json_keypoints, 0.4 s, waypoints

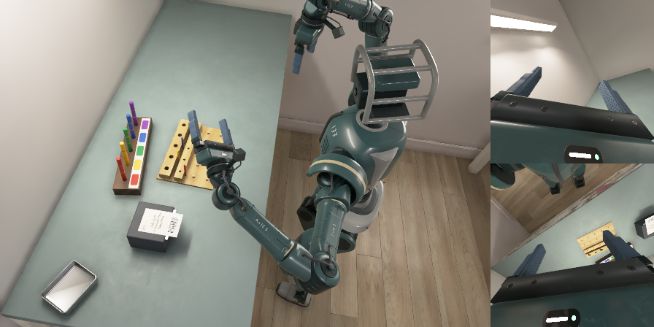R 288 13 500, 0 0 -100, 0 100 0, 110. L 410 368 481, 65 -68 32, -37 -66 -65, 110. Base. Camera 46 963 1219, 23 -56 -80, -88 -47 7
{"right": {"points": [287.9, 12.7, 620.1, 288.0, -52.0, 499.9, 288.1, 78.0, 500.2]}, "left": {"points": [331.4, 449.9, 442.3, 385.5, 324.6, 439.3, 434.2, 411.0, 523.3]}, "base": [0.0, 0.0, 0.000]}

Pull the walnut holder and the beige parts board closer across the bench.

{"right": {"points": [287.9, 12.5, 620.4, 287.9, -52.2, 500.2, 288.0, 77.8, 500.5]}, "left": {"points": [387.0, 405.8, 394.5, 445.7, 288.4, 432.0, 513.8, 398.4, 444.6]}, "base": [-0.2, -0.3, 0.000]}
